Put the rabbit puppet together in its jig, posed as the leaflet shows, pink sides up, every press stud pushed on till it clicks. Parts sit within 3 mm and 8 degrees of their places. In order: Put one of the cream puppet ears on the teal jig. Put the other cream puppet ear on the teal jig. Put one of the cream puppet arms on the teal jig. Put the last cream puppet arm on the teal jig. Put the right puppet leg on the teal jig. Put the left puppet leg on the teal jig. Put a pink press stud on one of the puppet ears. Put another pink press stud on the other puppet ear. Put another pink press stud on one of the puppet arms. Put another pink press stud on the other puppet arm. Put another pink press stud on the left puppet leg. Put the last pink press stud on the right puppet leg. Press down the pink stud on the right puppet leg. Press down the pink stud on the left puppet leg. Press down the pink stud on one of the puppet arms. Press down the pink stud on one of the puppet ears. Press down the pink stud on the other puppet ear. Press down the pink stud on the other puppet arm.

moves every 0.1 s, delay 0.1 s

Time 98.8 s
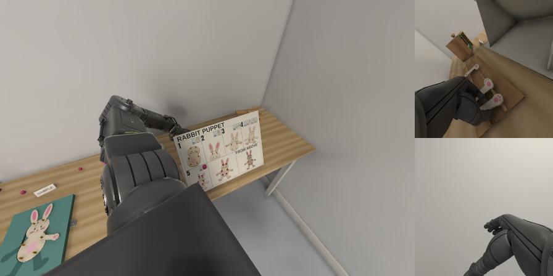C546 R640530240527521594596495474081t513490603i518589604m503590605r489590602l476588586e595564142 L471663395502600496409500458004t512473604i514449605m506463554r492466549l482467544e433568339 E556546

L499480499m500499499r500499499l500499499
L501468498500501500500
L503459496
L503454495
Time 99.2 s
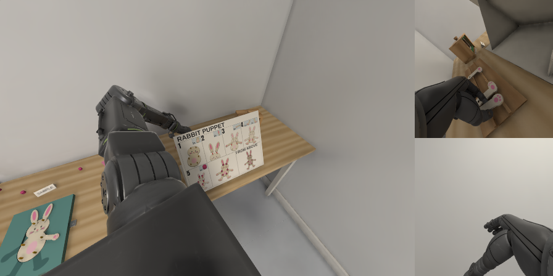C546 R641530240527521594596495474081t513490603i518589604m503590605r489590602l476588586e595564142 L471656395502600496409500459004t512473604i514449605m506462553r492465548l482465543e435561341 E556546

L501453494500507500500
L501457492500519500500t503484495r500499499
L502462490500531500500
L504466487499539500500
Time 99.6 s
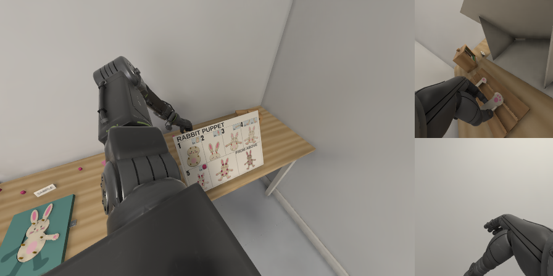C546 R640530240527521594596495474081t513490603i518589604m503590605r489590602l476588586e594564143 L472642393502600496405500470005t513473604i514449605m506462553r492465547l482465543e441543344 E556546

L506468485499542500500
L507469484499543500500e516488504
L506471483499542500500e518489505
L506473485499539500500e516491504
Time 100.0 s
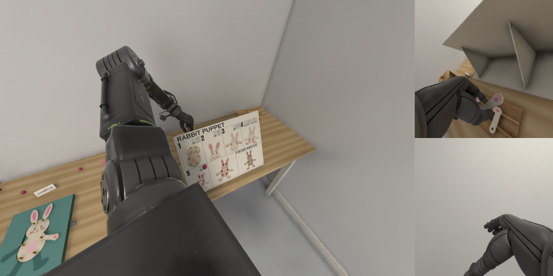C546 R640530240527521594596495474081t513490603i518589604m503590605r489590602l476588586e595564142 L474632389500600496401500515005t513473604i514449605m506462553r492465547l482465543e446537345 E556546

L505479487499532500500e513493503
L503484490499523500500
L501490493499514500500
hold
